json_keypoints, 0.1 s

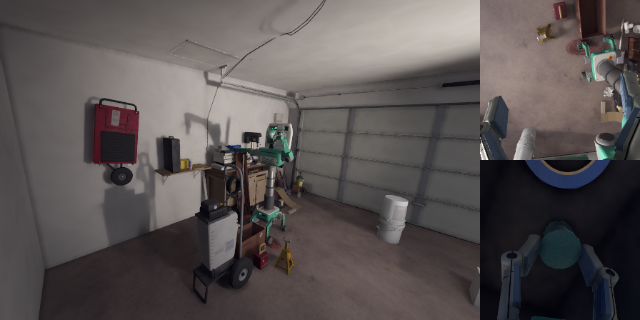R -181 -934 30, -15 -3 -99, -21 98 0, 46. L 480 399 481, 0 0 -100, 0 -100 0, 116. Base. Camera 2217 1485 711, -70 -68 -20, -70 71 4
{"right": {"points": [-163.0, -930.4, 148.3, -173.6, -966.8, 29.8, -187.5, -902.1, 29.6]}, "left": {"points": [480.6, 399.4, 600.7, 480.4, 331.4, 480.7, 480.4, 467.4, 480.7]}, "base": [0.0, 0.0, 0.000]}

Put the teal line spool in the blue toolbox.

{"right": {"points": [-162.7, -930.5, 145.5, -171.1, -977.3, 27.0, -189.5, -891.9, 26.8]}, "left": {"points": [480.9, 399.3, 600.6, 480.6, 331.4, 480.6, 480.6, 467.4, 480.7]}, "base": [0.0, 0.1, 0.000]}
